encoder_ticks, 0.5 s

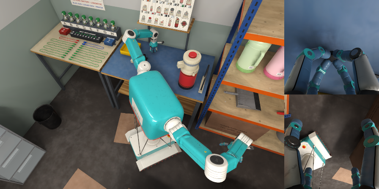R joints 20 124 -26 119 -66 66 2, 334 -507 829, 0 -2 -100, -96 -30 0, 126, tips 0 -72 124, 72 0 123, 0 73 123, -73 0 123. L joints 93 113 -111 91 -71 68 -83, 332 640 785, 0 0 -100, 30 -95 0, 11, tips 0 12 121, 12 0 120, 0 -11 120, -12 0 120. Torso joints 275. Base. Camera -256 -611 2019, 18 54 -82, 92 -40 -6
2273,3455,1750,3407,1292,2795,2069,126,0,-72,124,72,0,123,0,73,123,-73,0,123,3111,3337,781,3089,1241,2817,1108,11,0,12,121,12,0,120,0,-11,120,-12,0,120,275,0,0,2048

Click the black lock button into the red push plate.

2273,3455,1750,3407,1292,2795,2068,126,0,-72,124,73,0,123,0,73,124,-73,0,123,3107,3345,834,3265,1178,2825,1291,0,0,-3,111,-10,0,105,0,10,105,11,0,105,275,0,0,2048
